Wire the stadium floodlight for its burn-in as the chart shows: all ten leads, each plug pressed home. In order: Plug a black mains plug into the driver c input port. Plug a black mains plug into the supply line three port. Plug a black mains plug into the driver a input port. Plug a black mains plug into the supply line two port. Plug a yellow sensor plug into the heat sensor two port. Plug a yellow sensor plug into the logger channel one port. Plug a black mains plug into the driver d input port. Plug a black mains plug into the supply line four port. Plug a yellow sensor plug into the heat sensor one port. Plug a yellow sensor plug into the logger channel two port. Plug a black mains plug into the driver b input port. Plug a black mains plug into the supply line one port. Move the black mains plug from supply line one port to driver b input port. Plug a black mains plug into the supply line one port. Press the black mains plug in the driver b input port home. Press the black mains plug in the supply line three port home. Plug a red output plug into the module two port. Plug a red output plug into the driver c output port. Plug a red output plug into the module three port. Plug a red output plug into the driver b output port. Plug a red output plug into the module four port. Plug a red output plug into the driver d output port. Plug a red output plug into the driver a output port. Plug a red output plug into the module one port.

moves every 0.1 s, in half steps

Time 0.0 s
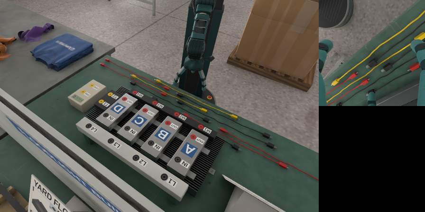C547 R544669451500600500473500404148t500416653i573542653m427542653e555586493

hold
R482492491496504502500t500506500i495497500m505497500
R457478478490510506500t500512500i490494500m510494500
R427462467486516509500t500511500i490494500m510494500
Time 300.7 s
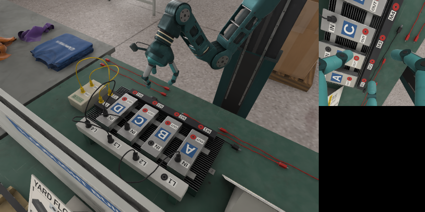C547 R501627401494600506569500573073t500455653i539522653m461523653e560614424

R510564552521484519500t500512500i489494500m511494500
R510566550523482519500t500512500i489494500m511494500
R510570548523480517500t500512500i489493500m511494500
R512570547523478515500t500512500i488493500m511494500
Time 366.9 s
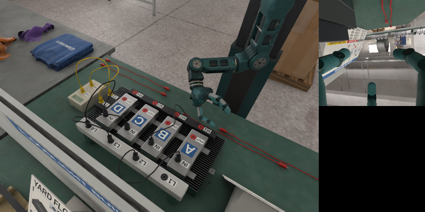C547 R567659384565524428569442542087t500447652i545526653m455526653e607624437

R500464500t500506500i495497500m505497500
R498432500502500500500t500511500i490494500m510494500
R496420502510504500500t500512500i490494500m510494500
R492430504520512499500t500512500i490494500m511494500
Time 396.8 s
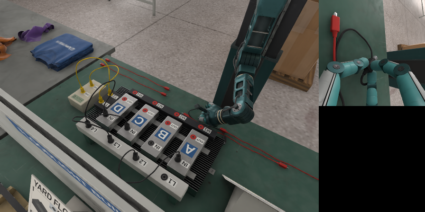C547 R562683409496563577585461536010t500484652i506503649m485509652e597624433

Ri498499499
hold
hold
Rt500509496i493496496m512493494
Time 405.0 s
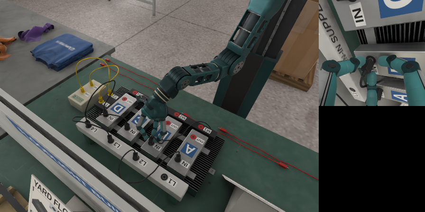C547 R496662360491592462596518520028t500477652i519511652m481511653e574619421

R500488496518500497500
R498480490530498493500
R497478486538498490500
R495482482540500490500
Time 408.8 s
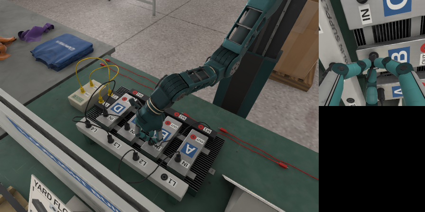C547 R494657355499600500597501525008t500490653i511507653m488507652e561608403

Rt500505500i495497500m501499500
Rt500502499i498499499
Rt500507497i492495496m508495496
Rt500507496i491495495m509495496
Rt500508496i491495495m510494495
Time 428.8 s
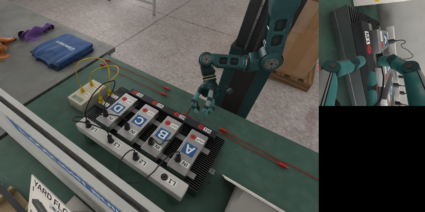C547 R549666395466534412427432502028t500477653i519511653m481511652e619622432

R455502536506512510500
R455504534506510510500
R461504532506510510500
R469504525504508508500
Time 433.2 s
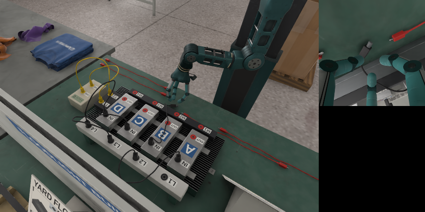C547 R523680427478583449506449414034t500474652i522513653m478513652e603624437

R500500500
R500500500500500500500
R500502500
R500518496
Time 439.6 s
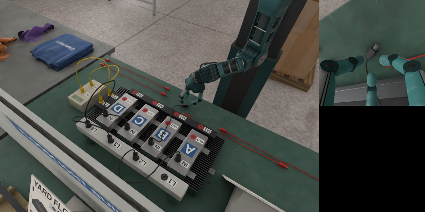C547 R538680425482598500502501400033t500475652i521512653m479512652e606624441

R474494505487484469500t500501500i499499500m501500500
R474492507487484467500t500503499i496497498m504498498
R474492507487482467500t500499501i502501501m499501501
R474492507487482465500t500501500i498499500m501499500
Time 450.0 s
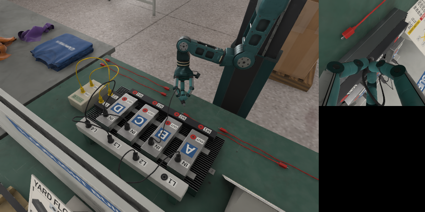C547 R532666416496556417495417445005t500484651i502501649m487507652e594624438

R500456460494572498500
R496456460490572488500
R495462464487570479500
R499468468483568475500t500518490i482489485m524486484
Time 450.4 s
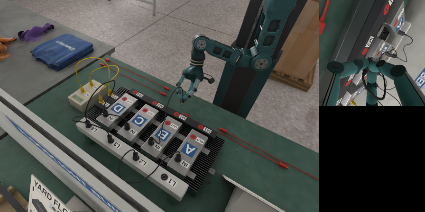C547 R531658408461553425461416461005t500484651i502501649m487507652e610624435

R503476472477562469500t500520489i480489483m525485482
R505480474469554467500t500518491i482490486m523487485
R501482472457546464500t500516492i485491488m520488487
R499484470447538464500
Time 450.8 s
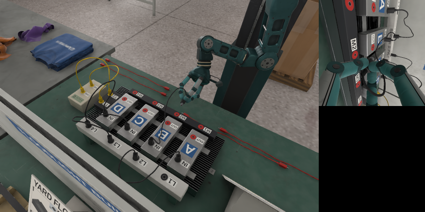C547 R531653402446548431434425500005t500484652i502501649m487507652e616623435

R495482472443534462500t500518491i482490486m523487485
R493478476446532460500t500520489i480488483m525485482
R489472474456532454500t500521488i479488482m527485481
R485470469466534449500
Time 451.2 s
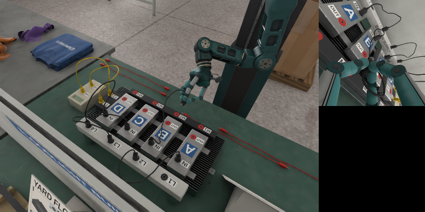C547 R530648396442541429420456540005t500484652i501501649m487507652e614623434

R490472462474534443500
R496474458480532439500
R498472452488526439500
R498470446498524444500
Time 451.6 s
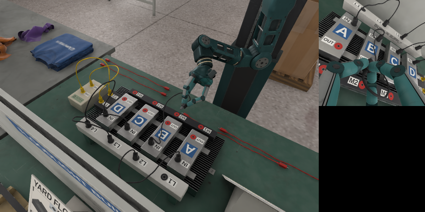C547 R529643387448558436421496561005t500484652i501501649m487507652e610624437

R496468438504522446500
R497466434504520444500
R497466434502514438500
R497468434503512432500
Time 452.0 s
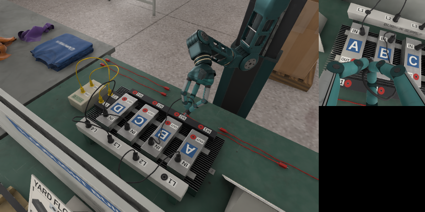C547 R529636373470578445433524570005t500484652i501501649m487507652e594624436

R495472434511514430500
R493472432521516433500
R491468424527514437500
R491464414526512443500
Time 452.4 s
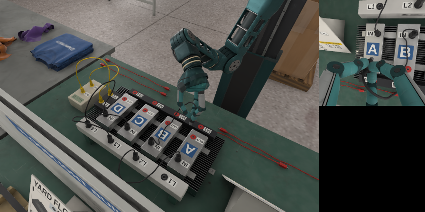C547 R528630358505591460456538581005t500484652i501501649m487507652e572619424

R490466406528514447500
R486472403528520451500
R474484401528536459500
R464498400527552467500
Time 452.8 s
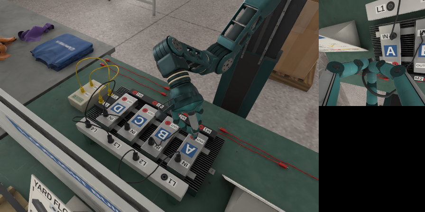C547 R525626338530592476485530594005t500484652i501501649m487507652e555606406

R452518404521562477500
R441540412513566486500
R434568435504560496500
R433588461500552504500
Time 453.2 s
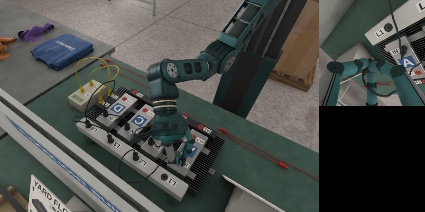C547 R514635321528592471528520594005t500484652i501501649m487507652e552598397

R444594490498534506500
R458584508498518506500
R467566519
R475546519
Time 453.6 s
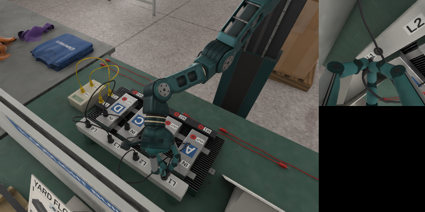C547 R506650322523592468539522590005t500484652i501501649m487507652e551598398

R486524511t500518490i482490485m524486483
Rt500515493i486492490m519489488
hold
hold
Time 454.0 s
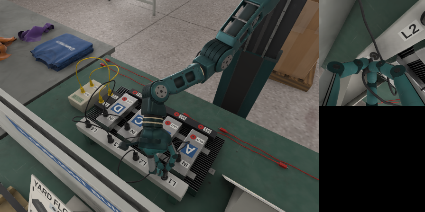C547 R504652323522592467539522589005t500484652i502501650m487507652e550598398

hold
hold
R502506502504500502500
R502510500508500502500
R502512500
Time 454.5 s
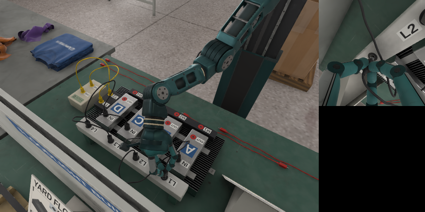C547 R505654323521593470539520590005t500484652i502501650m487507652e550598398

R500510500
R500512500
R500512500
R500510500t500518491i485491488m522487486
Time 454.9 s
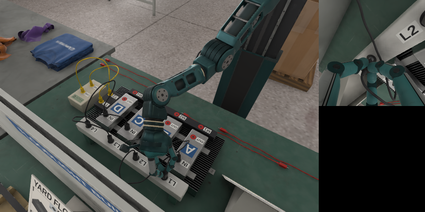C547 R504656323521593470539520590004t500484652i500500649m487507652e550597397

Rt500520489i483490485m525486483
Rt500522488i481489483m527484481
R502506498
hold
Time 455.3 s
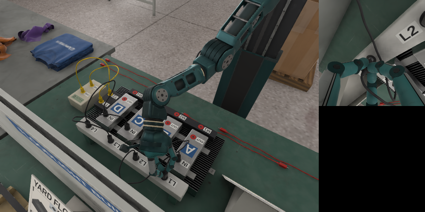C547 R504656323521593470539520590004t500484652i500500648m487507652e550597397

R502508500502500500500
R502510500
R502512500
R502514500
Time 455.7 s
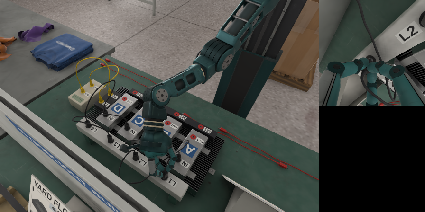C547 R504656323521593470539520590004t500484652i499500648m487507652e550597397

hold
hold
R502510498
hold
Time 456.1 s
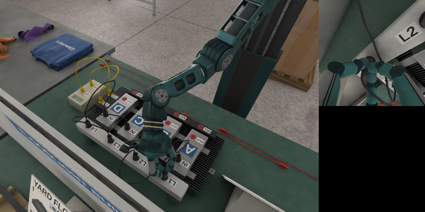C547 R504657323521593471539520590004t500484652i499500648m487507652e550597397

hold
R502504498504500500500t500521488i482489484m526485481
R500500500508500502500t500515492i490494491m519489487
Rt500503497i507504500m505497496
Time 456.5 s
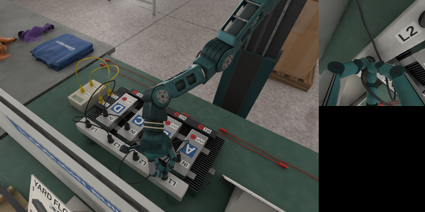C547 R504656323520594473539517591004t500484652i500500648m487507652e550597397

R502500500t500494500i519511504m494503500
Rt500493501i521512505m493504501
R500498500t500493501m492504501
Rt500497501i507504502m495503501
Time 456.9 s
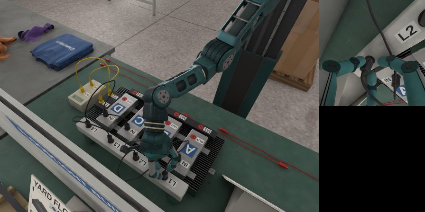C547 R504656324520594474539517591027t500477652i518510652m481511652e550597397

R500498500m499501500
Rt500501500
hold
R500500500
hold
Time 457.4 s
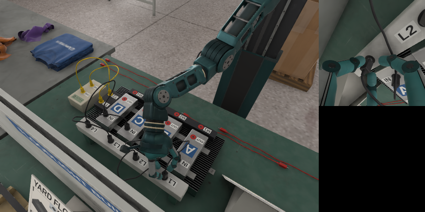C547 R504656324520594474539517591030t500477653i520512653m480512652e550597397

R500498498502500500500
R502492498510500506500
R504484494518500513500
R506480490525500519500
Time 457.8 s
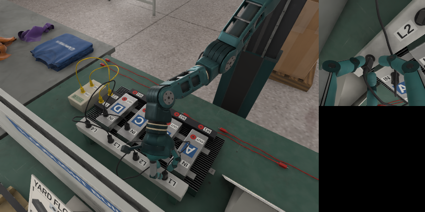C547 R505654323514597482538512592030t500477653i520512653m480512652e551597395

R509480486527500521500
R511486484527500521500
R513492484523500517500
R508496488514500511500
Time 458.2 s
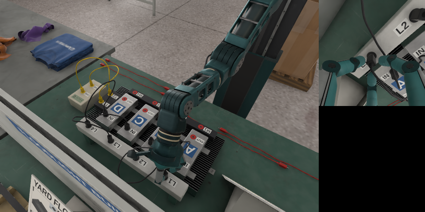C547 R507652321501600499537500593030t500477653i520512653m480512652e555594388

hold
hold
Rt500503500i497498500m502499500
Rt500505500i495497500m504498500
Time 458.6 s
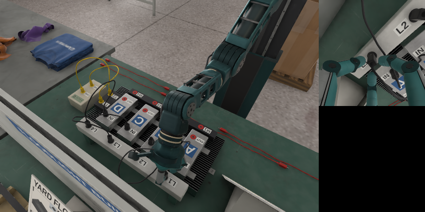C547 R507652320500600500537500593027t500479653i519511653m481511652e556594387

Rt500505500
Rt500505500i495497500m504498500
Rt500505500i495497500m504498500
Rt500505500i495497500m504498500
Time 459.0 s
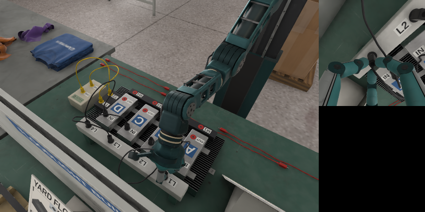C547 R507652320500600500537500593015t500485653i513508653m485509652e556594387

Rt500505500i495497499m504498500
Rt500505500i495497499m504498500
Rt500505500i495497500m504498500
Rt500505500m504498500
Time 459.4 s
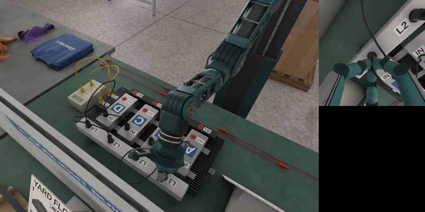C547 R507652320500600500537500593005t500490653i509505653m488507653e556594387

Rt500502499i498499499m502499499
Rt500508496i491495494m509495495
Rt500513493i485491490m516491491
Rt500515492i482489488m519489488
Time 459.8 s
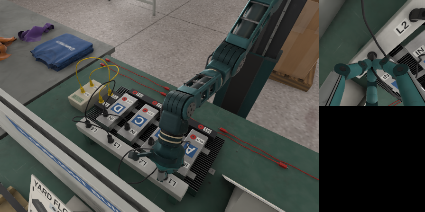C547 R507652320500600500537500593004t500491653i508505653m489507653e556594387

Rt500513493i484491490m517490490
Rt500511494i486492492m514492492
hold
hold
R498502500t500516492i481489488m520489488
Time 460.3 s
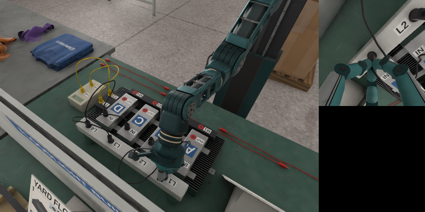C547 R507652320500600500537500593004t500491653i508505653m489507653e556594387

R496506500t500518490i478487485m523487485
R496510500t500520488i476486482m524486483
R498514500t500522486i474485479m527484480
R498514500t500524485i471483477m530483478
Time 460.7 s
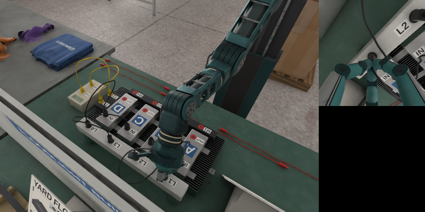C547 R506652320500600499537501593004t500491653i508504653m489507653e556593387

R498514500t500525484i470483475m531482476
hold
hold
R500522500
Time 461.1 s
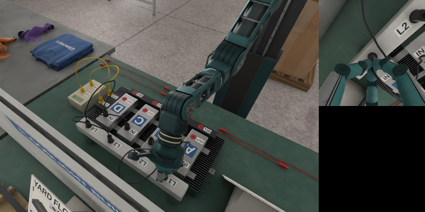C547 R506652320500600499537501593004t500491653i507504653m488507653e555593387

R500532500t500529480i466480469m536479469
R500536502t500530478i465480466m537479467
R500538500t500531478
Ri464479466
